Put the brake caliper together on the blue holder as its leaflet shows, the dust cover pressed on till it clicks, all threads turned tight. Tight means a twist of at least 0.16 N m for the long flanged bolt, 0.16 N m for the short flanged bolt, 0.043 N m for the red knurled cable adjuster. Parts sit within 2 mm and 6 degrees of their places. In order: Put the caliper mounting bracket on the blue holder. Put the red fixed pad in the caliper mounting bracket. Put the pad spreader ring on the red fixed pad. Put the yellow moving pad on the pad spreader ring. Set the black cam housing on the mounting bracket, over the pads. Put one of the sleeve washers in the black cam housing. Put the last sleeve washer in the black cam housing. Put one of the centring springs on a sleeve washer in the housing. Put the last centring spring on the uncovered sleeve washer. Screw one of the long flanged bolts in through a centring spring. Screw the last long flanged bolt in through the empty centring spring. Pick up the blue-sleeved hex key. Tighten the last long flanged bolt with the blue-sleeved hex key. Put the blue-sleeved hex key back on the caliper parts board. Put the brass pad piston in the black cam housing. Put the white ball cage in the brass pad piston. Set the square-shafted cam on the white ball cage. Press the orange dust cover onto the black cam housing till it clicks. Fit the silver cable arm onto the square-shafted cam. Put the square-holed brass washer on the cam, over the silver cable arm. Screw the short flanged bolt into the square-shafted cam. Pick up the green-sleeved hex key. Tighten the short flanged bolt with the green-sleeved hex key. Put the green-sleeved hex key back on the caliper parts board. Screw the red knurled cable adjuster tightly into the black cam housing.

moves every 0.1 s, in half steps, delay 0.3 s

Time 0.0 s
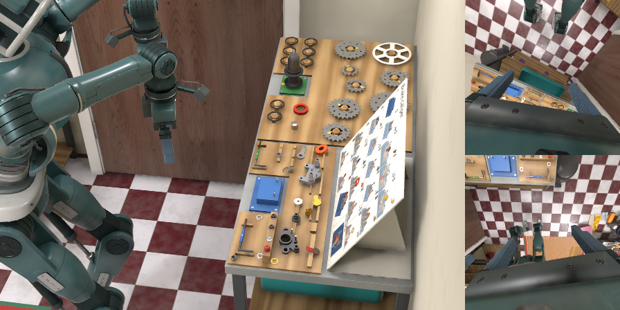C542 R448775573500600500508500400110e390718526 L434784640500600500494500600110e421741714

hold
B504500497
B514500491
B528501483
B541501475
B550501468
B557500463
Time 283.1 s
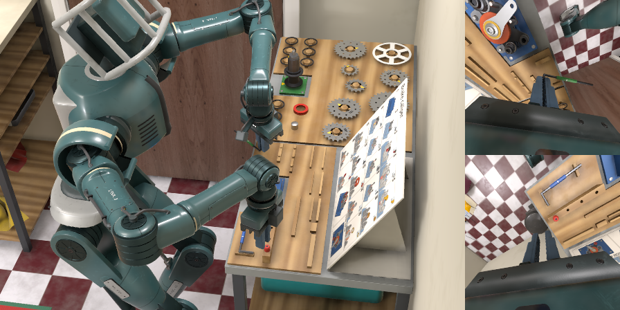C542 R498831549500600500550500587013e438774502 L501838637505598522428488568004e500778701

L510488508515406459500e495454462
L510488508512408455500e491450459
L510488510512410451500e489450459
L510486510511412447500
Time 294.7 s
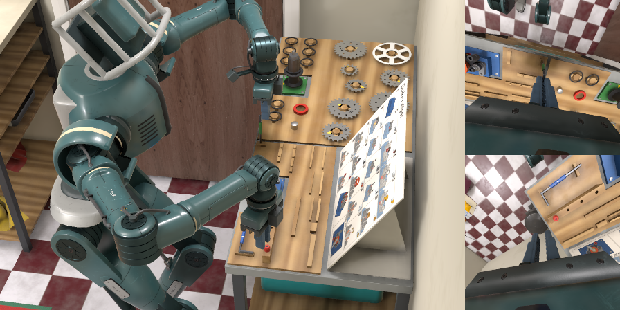C542 R498831549500600500550500587013e438774502 L503830658499600500519500598003e486785731

L493510461e521498468
L492516457e522496462
L492522455e522506462
L492528455e521512458
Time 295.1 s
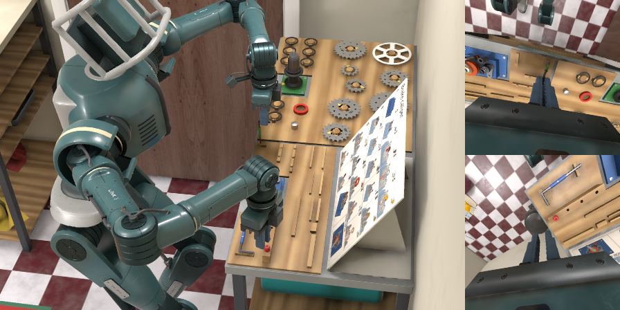C542 R498831549500600500550500587013e438774502 L502831652499600500519500598004e490785726

L493536459
L492540465
L495542470
L496544476
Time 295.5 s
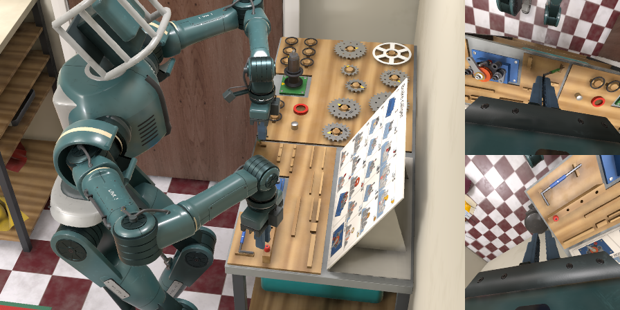C542 R498831549500600500550500587013e438774502 L500836642499600500519500598004e495785717

L497542484
L496540491
L499532494
L499522496
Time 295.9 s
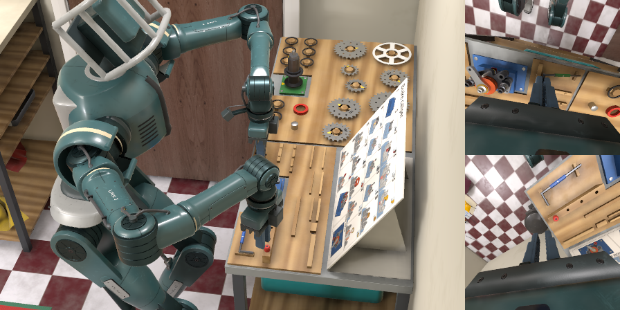C542 R498831549500600500550500587013e438774502 L499845635499600500519500598004e498790711

L500512498
hold
hold
hold
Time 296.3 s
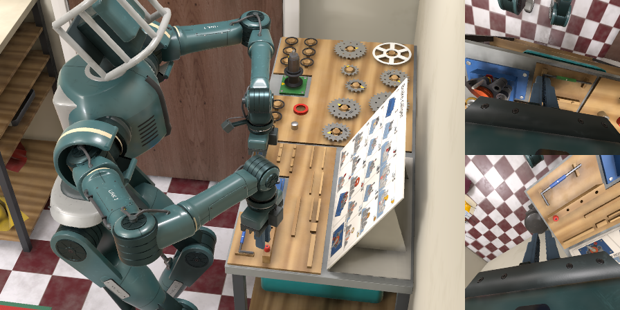C542 R498831549500600500550500587013e438774502 L498852634499600500519500598004e498794709

R501508508500476500511 L500500500500500500510
R505516515500450500500 L500498500500500500509
R506522521500432500500e518500509 L500492500
R507524525500420500500 L500482502
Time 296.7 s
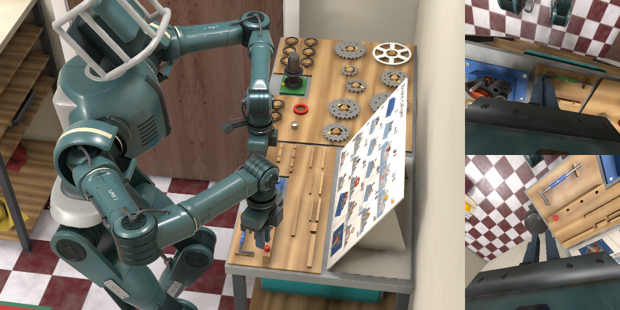C542 R498831549500600500548500588013e438774502 L498852633499600500519500598005e498794709

R507524525500416500500 L504468509
R507526525500418500500 L512458522
R506520521502432500500 L529458548
R503516516502450500500 L541462572
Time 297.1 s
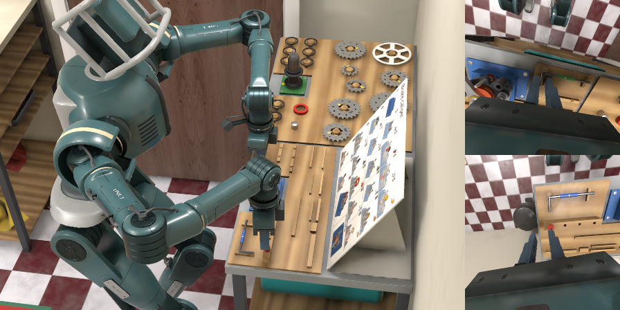C542 R499836554500600499495501600024e442775504 L498850634499600500519500598013e498793709

R501508508500472500500 L545462581
L545464583
L545464583
L542466578
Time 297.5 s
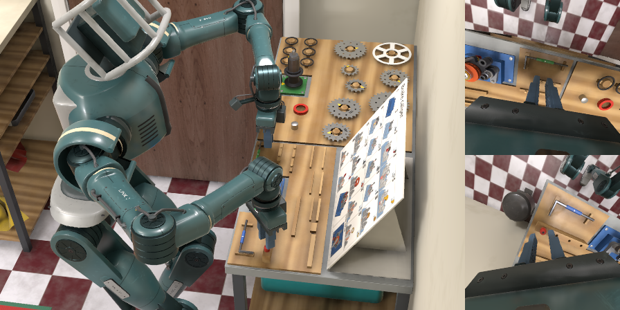C542 R500840558500600500451500587024e446777506 L505840646499600500519501598013e494789719

L535474563
L524482543
L512492522
hold
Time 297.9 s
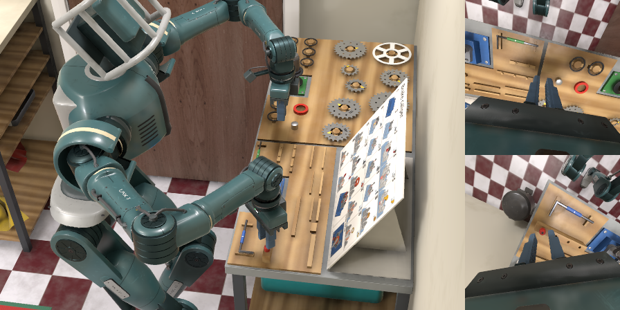C542 R500840558500600500450500586024e446778506 L515833663499600499519501598013e486786732

hold
L500500500
R500502500
R500512500
R500522500
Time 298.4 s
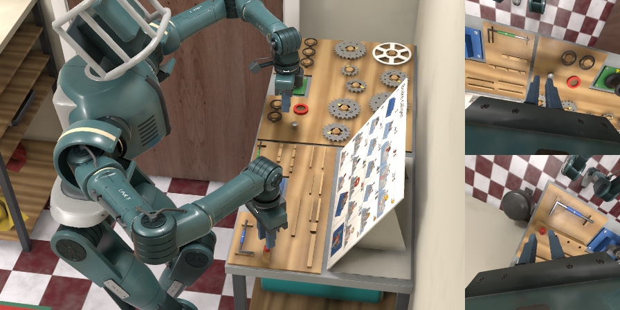C542 R500840558500600500450500587024e446778506 L517831667499600500519500598013e484785734

R500522500
R500520500
R502514500
R502506500500500500483
